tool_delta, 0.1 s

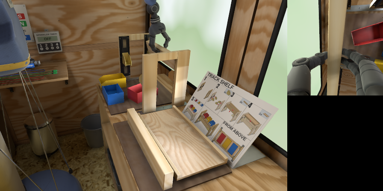R 117 357 1308, 23 97 9, -91 24 -35, 31, tips 0 -29 176, 15 24 177, -15 25 178. Base. Camera 661, 0 48 88, 100 0 0

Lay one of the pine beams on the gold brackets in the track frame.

R501505499499500500485t500530488i500476491m500476491
